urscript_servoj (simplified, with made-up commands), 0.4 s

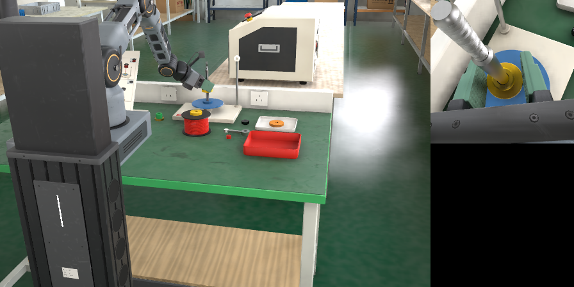R joints 4 55 90 -100 43 -41, 646 -172 128, 46 -71 -53, -84 -54 -1, 42. Torso joints 571. Base. Camera -1170 -646 651, 90 22 -38, 23 -97 -2
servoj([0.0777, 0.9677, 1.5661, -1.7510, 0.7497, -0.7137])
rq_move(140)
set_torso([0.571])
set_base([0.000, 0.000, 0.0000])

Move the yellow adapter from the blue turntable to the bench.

servoj([0.0771, 0.7782, 1.6181, -1.6002, 0.7380, -0.9163])
rq_move(163)
set_base([0.000, 0.000, 0.0001])
